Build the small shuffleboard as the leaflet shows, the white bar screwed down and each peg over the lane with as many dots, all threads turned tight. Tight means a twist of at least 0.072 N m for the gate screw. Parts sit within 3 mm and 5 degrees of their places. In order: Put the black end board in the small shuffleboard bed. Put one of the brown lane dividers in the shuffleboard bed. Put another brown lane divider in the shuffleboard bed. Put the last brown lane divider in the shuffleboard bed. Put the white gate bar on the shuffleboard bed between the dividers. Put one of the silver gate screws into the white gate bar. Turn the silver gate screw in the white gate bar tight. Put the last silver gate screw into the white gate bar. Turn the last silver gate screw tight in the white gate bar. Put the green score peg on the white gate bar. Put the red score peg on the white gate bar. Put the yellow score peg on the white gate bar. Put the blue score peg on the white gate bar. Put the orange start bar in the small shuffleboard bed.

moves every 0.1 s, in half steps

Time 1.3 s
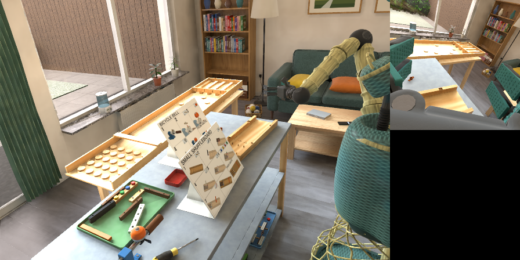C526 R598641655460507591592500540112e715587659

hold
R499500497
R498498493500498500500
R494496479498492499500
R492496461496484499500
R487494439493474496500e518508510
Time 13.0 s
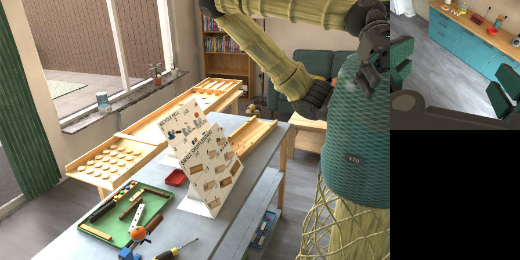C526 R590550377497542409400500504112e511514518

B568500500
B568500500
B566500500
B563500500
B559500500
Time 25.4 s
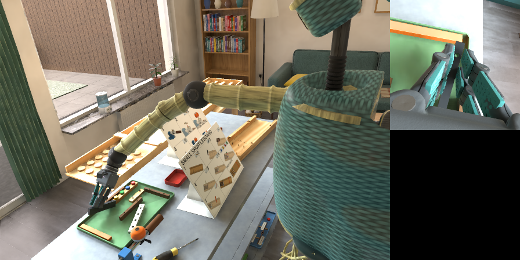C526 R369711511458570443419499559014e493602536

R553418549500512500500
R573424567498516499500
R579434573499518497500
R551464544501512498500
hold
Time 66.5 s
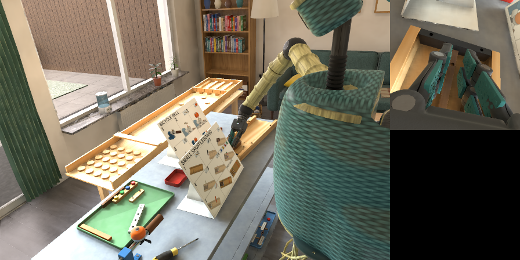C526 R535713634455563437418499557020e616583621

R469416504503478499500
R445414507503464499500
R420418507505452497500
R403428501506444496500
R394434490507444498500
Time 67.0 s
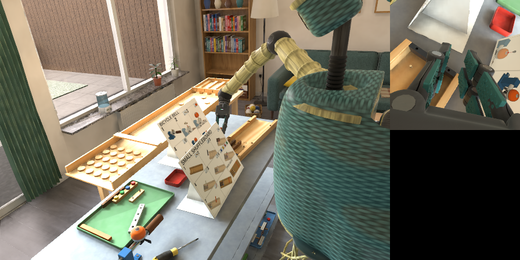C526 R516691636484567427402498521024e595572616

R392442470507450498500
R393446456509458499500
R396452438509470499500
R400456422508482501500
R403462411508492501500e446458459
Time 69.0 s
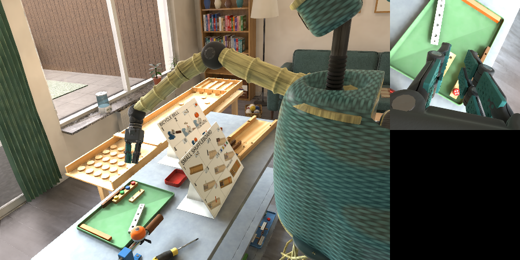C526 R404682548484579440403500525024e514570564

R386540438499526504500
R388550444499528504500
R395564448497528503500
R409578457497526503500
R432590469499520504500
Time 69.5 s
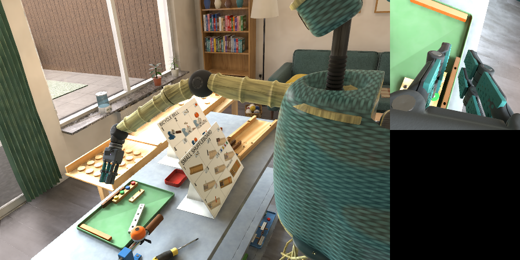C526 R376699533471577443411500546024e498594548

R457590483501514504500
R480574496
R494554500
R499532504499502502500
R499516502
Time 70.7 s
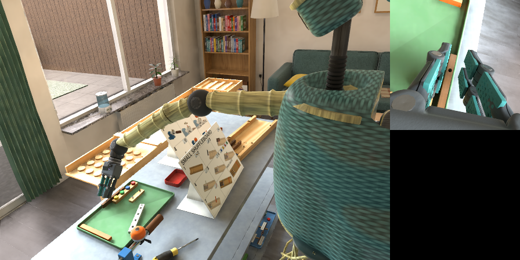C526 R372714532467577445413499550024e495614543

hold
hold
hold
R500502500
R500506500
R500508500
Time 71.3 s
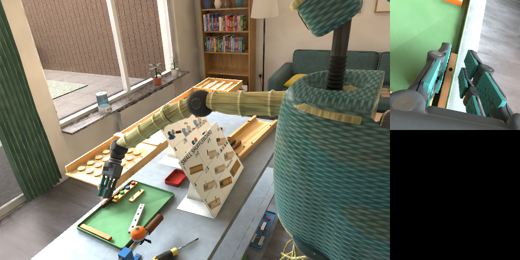C526 R372715532467577445413499550024e495614543

R502508501
R503508499
R501508498
R500508500
R500510500
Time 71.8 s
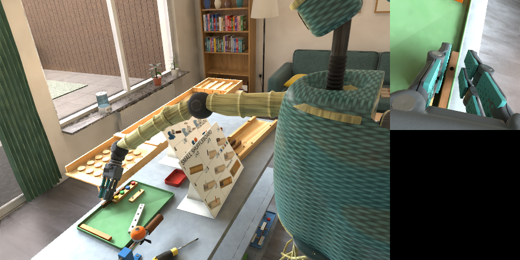C526 R372718532467577445413499550024e495616543

R500510500
R501508498
R500504500
R500502500
hold
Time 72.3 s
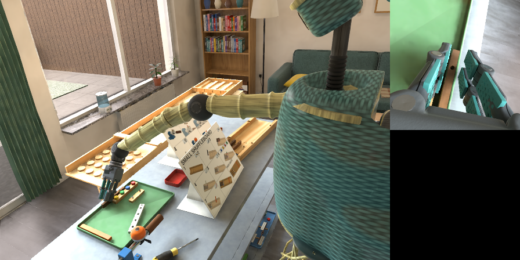C526 R372719532467577445413499550024e495619543

R501500498500500500476
hold
hold
hold
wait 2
R500496500
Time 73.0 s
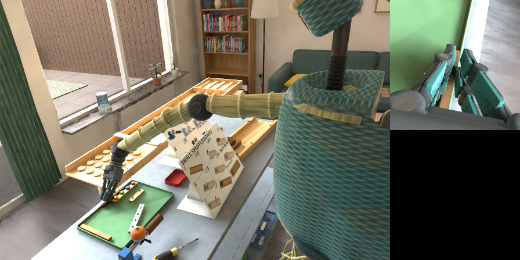C526 R372720532467576445413499550011e495619543

R500490500
R500472500
R503454503
R517434512502502501500
R535418522500504500500
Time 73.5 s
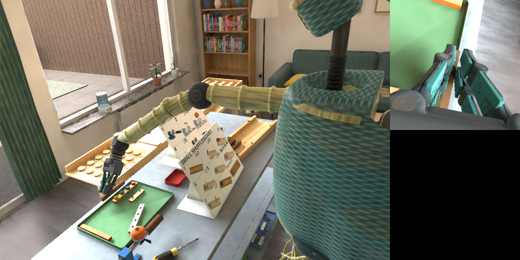C526 R375708534466577446414498551011e496607546

R560412541501506498500e543370561
R582420557501508498500
R596430566501510498500
R604440568499510497500
R606446569499508497500
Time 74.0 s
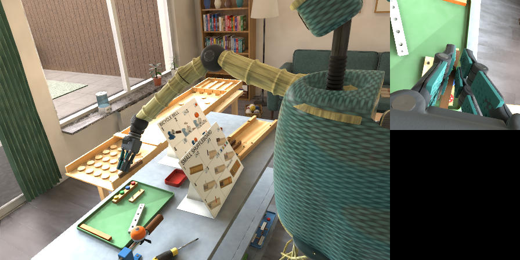C526 R398688550461577450419497559011e513572565

R607448572499508497500
R607450572499508497500
R606450574501506498500
R606450574501506496500
R605450571499506496500
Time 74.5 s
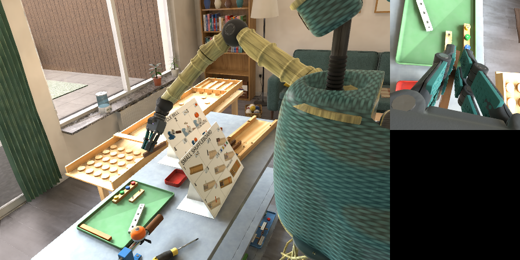C526 R427674570457577453424498565011e538551580

R604450573499504497500
R604450575500504500500
R604452575500504500500e599456533
R605454577499502497500e598460529
R602456579499502497500e594466523
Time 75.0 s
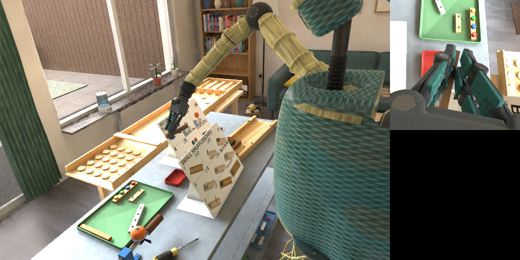C526 R453662588455577454427498568011e565537590

R602458580501504498500e593470518
R604462581
R605466582499502497500
R608474580
R609482579500500500500
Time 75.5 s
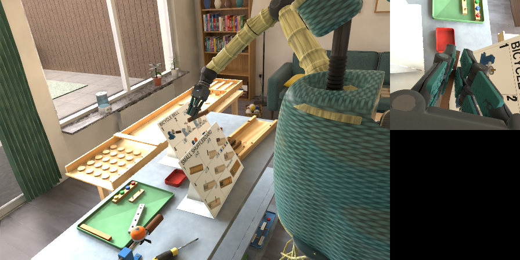C526 R485651612454577455429498570011e591531594

R614490574
R619502567501498498500
R623520554499494497500e582516519
R622540539499492497500
R616562520500490500500
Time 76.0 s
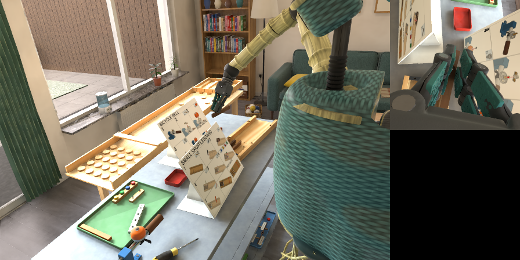C526 R517657627455577454426498567011e615534599

R608580505500488500500
R592598495499488497500
R575612489499490497500
R556622489501492498500e516574539
R541624491500494500500
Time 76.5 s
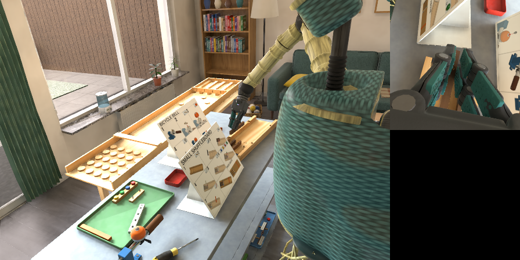C526 R538686626460576449420499560011e626549608

R528614491500496500500
R515600494
R506576496503500499500
R501552496
R499526496
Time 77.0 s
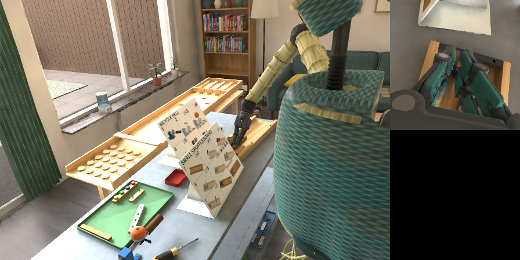C526 R541709625461576448419499559011e623566616

R499512496
hold
hold
hold
R500498500
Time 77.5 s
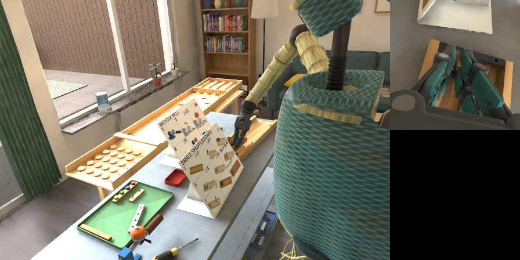C526 R541710625461576448419499559011e622567616

hold
hold
R499498496
hold
hold
hold
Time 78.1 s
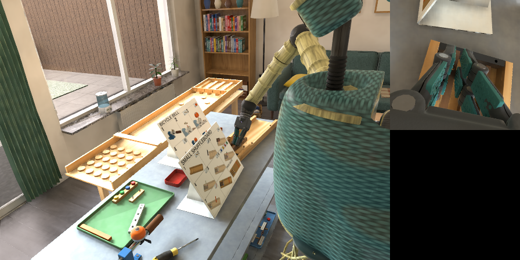C526 R541709624461576449419499559011e622567616

R499500497500498500500
R498506499
R498508499
R501510498
R501508498
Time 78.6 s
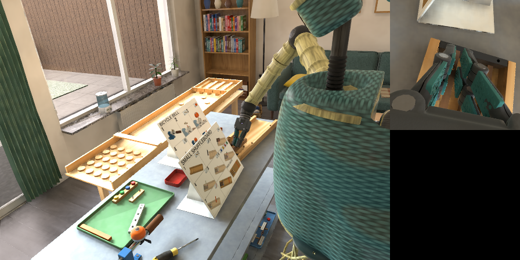C526 R541712624462576448419499558011e622569617

R499508497
R498508499
R500510500
R501510498
R501508498
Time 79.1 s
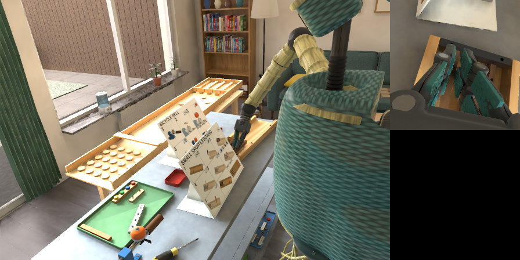C526 R541714624461576448419499558011e621571617

R501508498
R498508499
R498510499
R501510498
R501508498
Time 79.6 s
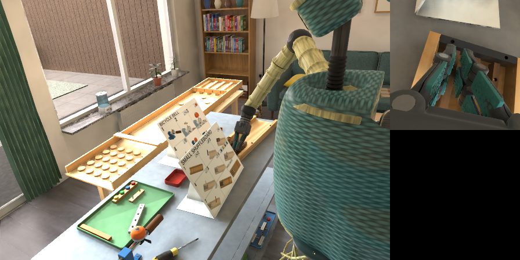C526 R541717625461576448419499558011e620573618

R499508497
R499506497
hold
R501500498
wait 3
R500498500500500500510
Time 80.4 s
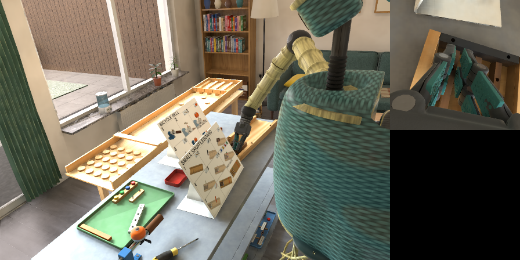C526 R541718624461576448419499558011e620574618

R500498500500500500509
hold
R499498497
hold
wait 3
R501496498
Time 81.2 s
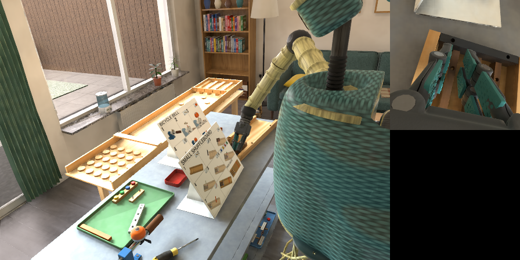C526 R541718624461576448419499558020e620574618

R501490498
R500476500
R498458499e516470491
R497432497e522454484
R497410495500498500516
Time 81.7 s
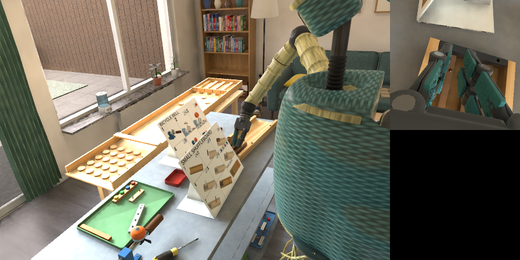C526 R541709625461576448419498558020e623567616

R492388491497498501500
R488376485497500501500
R482372479497500501500
R475372473496498501500e517420457
R467374466495498503500
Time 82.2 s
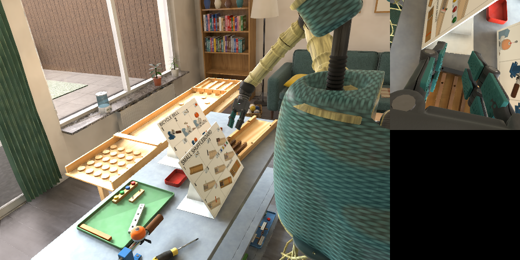C526 R537676620460575447419498558036e629545606

R461378459495498503500
R451386450495498503500
R440396440495498503500
R428412432495498503500e483456469
R417426426495498503500
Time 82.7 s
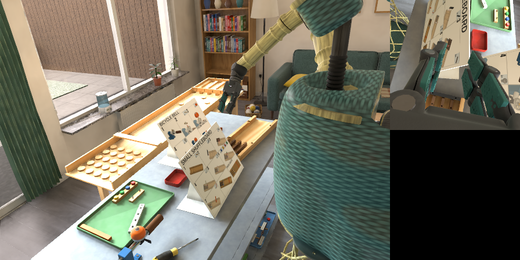C526 R523647606459572444418498557036e627527594

R410446421
R403466417
R398484413500498500500
R398498415500496500500
R398510415502496501500e411502494
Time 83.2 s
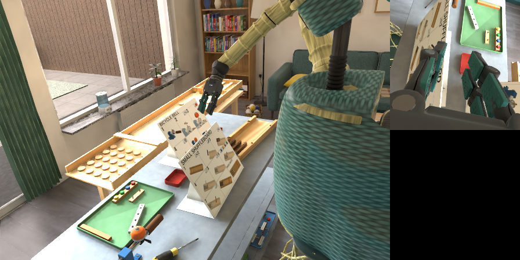C526 R497638583461572442417499555036e608520588

R399520418502496501500
R403528417502494501500
R402534414502494501500
R404540415502492501500
R408544414502490501500
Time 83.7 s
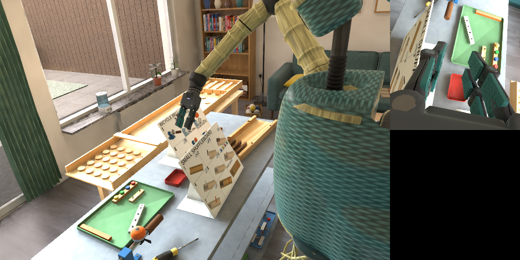C526 R470646560466573441413499550036e579523584

R410550415502490501500
R412556416502488501500
R414560416502486501500
R418564418502486501500
R420568416504486501500e396562469
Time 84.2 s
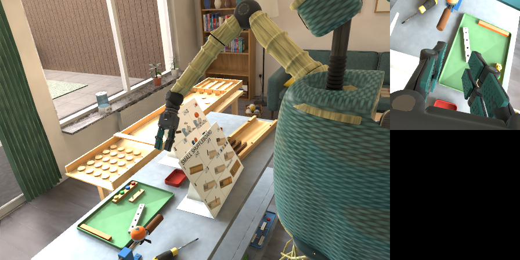C526 R446661537474575439408499538036e548534576

R422572417504484501500
R426576418502484501500
R427580421502484501500
R431584422504484501500
R436590426504484501500
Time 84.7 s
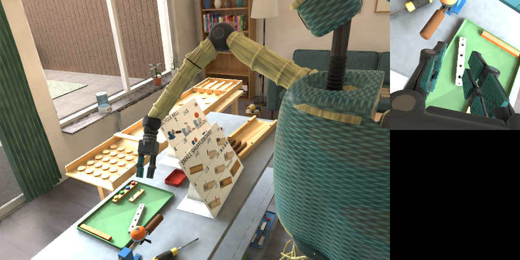C526 R426682514485577437403499523036e520554563

R443598432504486501500
R450604441502486501500
R461600458501490503500
R475592473501494503500
R488572485
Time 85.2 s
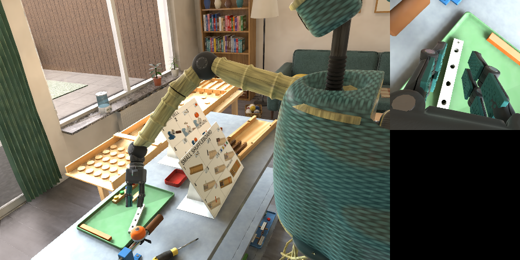C526 R415706501492577437401499512036e503579551

R496552494
R500532500
R500514500502500501500
hold
hold
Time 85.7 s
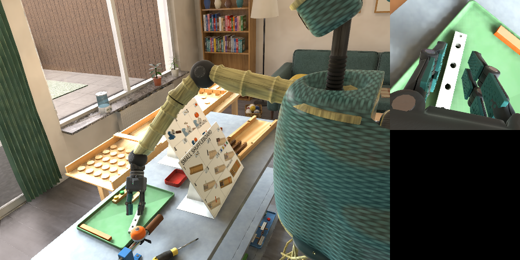C526 R414716500492578438401499511036e501585550

hold
hold
hold
R501502503
hold
hold
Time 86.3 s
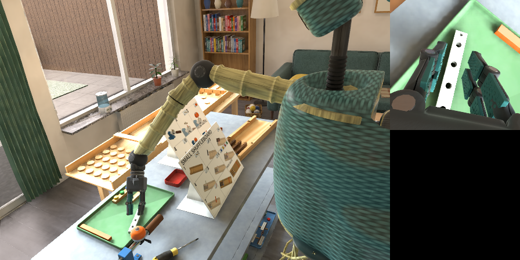C526 R414717500492578438401499511036e501585551

hold
R500502500
R499504497
R497506497
R496508499
R498508499
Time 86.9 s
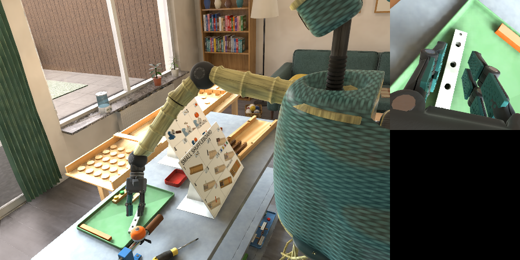C526 R413718500492578438401499511036e500586550

R498508499
R500510500
R500512500
R500512500
R501512498
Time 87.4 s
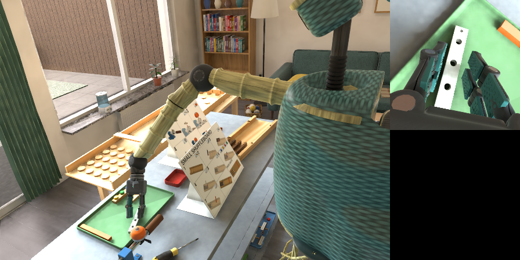C526 R413721500492578438401499511036e500589550

R501508498
hold
hold
R502500501498500499464
hold
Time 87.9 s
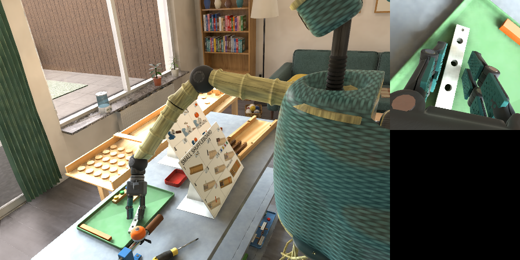C526 R413722500492578437401499511031e500590550

R500500500
hold
hold
hold
R500496500
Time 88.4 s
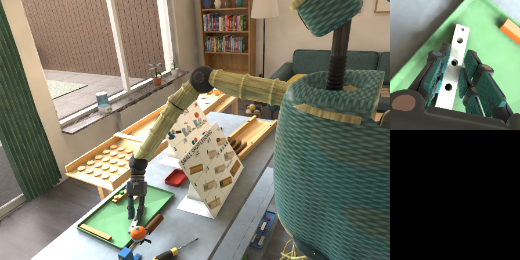C526 R413722500492577437401499511023e500590550

R500490500
R500476500
R502458501
R504434506502502501500
R511414512502506501500
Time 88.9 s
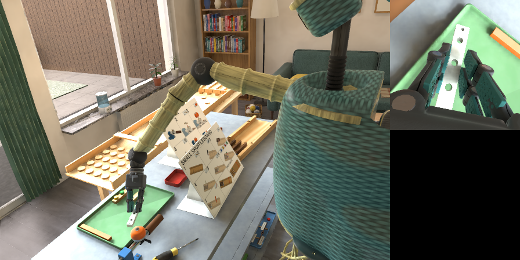C526 R414710501491578438401498513023e502582551

R524400529504512499500
R537394546507518498500e552384520
R549400561509524497500e564382522
R558410572510530495500
R564422579511532493500
